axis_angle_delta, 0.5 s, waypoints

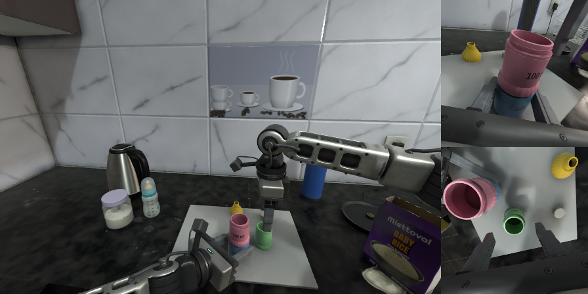R 452 -284 103, 0 0 -100, 88 -48 0, 67. L 448 -208 41, 37 -89 -26, -93 -38 0, 52. Base. Camera 127 -33 440, 88 -34 -35, -36 -93 0

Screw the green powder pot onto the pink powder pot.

right position: 0.0 0.1 -0.8; rotation: -0.03 -0.04 1.00 4.6
left position: 0.0 0.0 -0.2; rotation: 0.65 0.73 0.21 0.1; gripper: 4.2
